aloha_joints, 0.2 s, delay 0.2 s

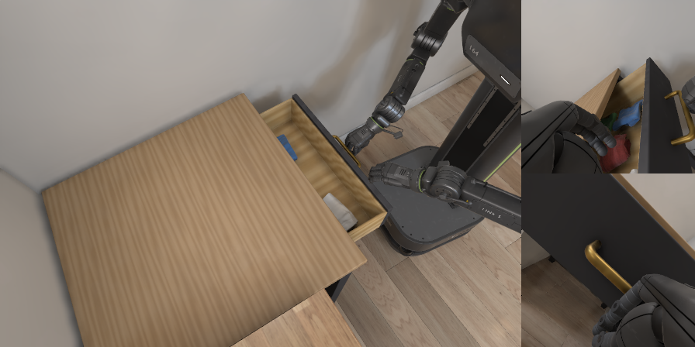R joints -14 20 -33 104 -26 -41 47, 387 -114 680, 22 2 -98, 97 11 22, 0, tips 12 33 105, 18 41 105, 3 36 104, -11 42 102, -23 44 92. L joints 30 53 -61 119 46 -29 6, 432 77 853, 20 -28 -94, -54 77 -35, 30, tips 13 -18 105, 17 -61 105, 3 -61 105, -11 -61 102, -23 -63 92. Torso joints 734. Base. Camera 873 429 1802, -11 -48 -87, -92 38 -9
[0.517, 0.929, -1.060, 2.073, 0.804, -0.502, 0.096, 0.37, 0.013, -0.018, 0.105, 0.017, -0.061, 0.105, 0.003, -0.061, 0.105, -0.011, -0.061, 0.102, -0.023, -0.063, 0.092, -0.240, 0.357, -0.572, 1.812, -0.450, -0.713, 0.828, 0.00, 0.012, 0.033, 0.105, 0.018, 0.041, 0.105, 0.003, 0.036, 0.104, -0.011, 0.042, 0.102, -0.023, 0.044, 0.092, 0.734, 0.000, 0.000, 0.000]

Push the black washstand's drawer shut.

[0.521, 0.928, -1.062, 2.068, 0.810, -0.501, 0.092, 0.38, 0.012, -0.019, 0.105, 0.017, -0.061, 0.105, 0.003, -0.061, 0.105, -0.011, -0.060, 0.102, -0.023, -0.063, 0.092, -0.043, 0.330, -0.608, 1.669, -0.319, -0.738, 0.777, 0.00, 0.012, 0.036, 0.104, 0.018, 0.041, 0.105, 0.003, 0.042, 0.105, -0.011, 0.042, 0.102, -0.023, 0.045, 0.092, 0.734, 0.000, 0.000, 0.000]
